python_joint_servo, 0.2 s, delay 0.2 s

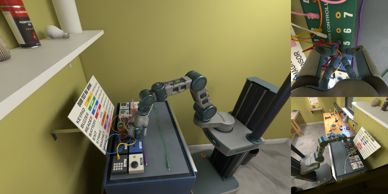R joints 11 -16 21 85 -1 56 -121, 711 8 1038, 29 3 -96, -56 81 -15, 26, tips 0 -23 157, 22 0 157, 0 22 157, -22 0 157. Torso joints 594. Base. Camera 771 561 1676, -19 -81 -55, -97 23 -1
arm.servo_j([0.197, -0.274, 0.375, 1.491, -0.009, 0.978, -2.109])
arm.gripper.move(0.026)
arm.move_thumb(0.000, -0.023, 0.157)
arm.move_index(0.022, 0.000, 0.157)
arm.move_middle(0.000, 0.022, 0.157)
arm.move_ring(-0.022, 0.000, 0.157)
torso.move(0.594)
base.move(0.000, 0.000, 0.000)

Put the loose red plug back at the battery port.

arm.servo_j([0.182, -0.268, 0.377, 1.433, 0.020, 1.051, -2.131])
arm.gripper.move(0.029)
arm.move_thumb(0.000, -0.026, 0.159)
